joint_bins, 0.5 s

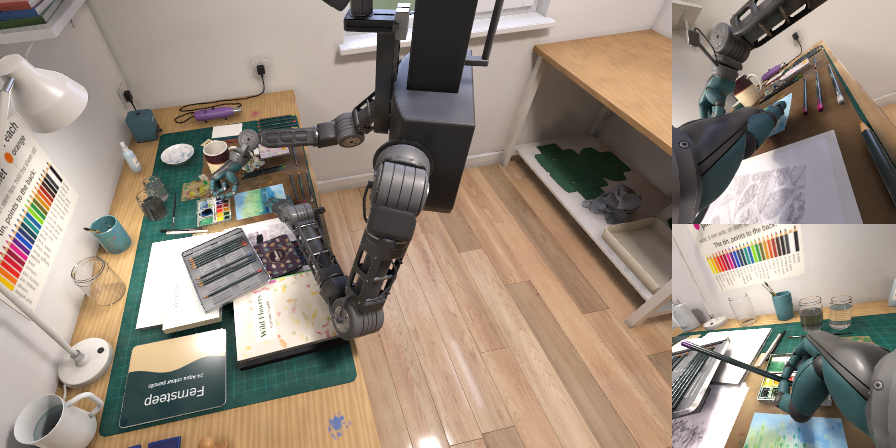R joints 36 11 -31 69 65 -55 10, 630 9 805, -23 66 -71, 94 33 0, 0, tips 18 36 106, 19 52 107, 6 45 63, -10 43 56. L joints 8 29 -48 115 14 -46 14, 423 -2 726, 19 -18 -97, -71 66 -26, 21, tips 55 -104 75, 24 -133 108, 5 -146 109, -15 -135 107. Torso joints 368. Base. Camera 23 804 1678, 18 -64 -75, -98 -22 -5

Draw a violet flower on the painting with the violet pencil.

120 132 129 139 128 128 132 0 128 128 128 128 128 128 128 128 128 128 128 128 128 128 128 128 128 128 128 16 128 128 128 128 128 128 128 128 128 128 128 128 128 128 128 128
